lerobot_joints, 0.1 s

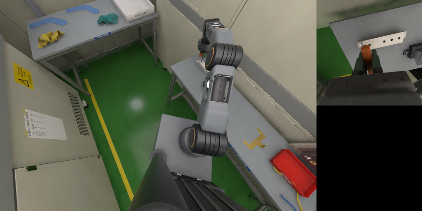R joints -3 58 53 -10 70 54, 668 -5 90, -2 -17 -99, -74 -66 13, 15. Torso joints 516. Base. Camera -5 179 667, 35 8 -93, 22 -98 0
{"j1.pos": -2.5, "j2.pos": 58.3, "j3.pos": 52.9, "j4.pos": -10.3, "j5.pos": 70.5, "j6.pos": 53.7, "grip.pos": 16, "t1.pos": 515.6, "forward.pos": 0.0, "left.pos": 0.0, "turn_left.pos": 0.0}

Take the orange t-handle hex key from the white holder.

{"j1.pos": -2.6, "j2.pos": 58.2, "j3.pos": 52.6, "j4.pos": -10.3, "j5.pos": 70.9, "j6.pos": 53.6, "grip.pos": 0, "t1.pos": 515.6, "forward.pos": 0.0, "left.pos": 0.0, "turn_left.pos": 0.0}
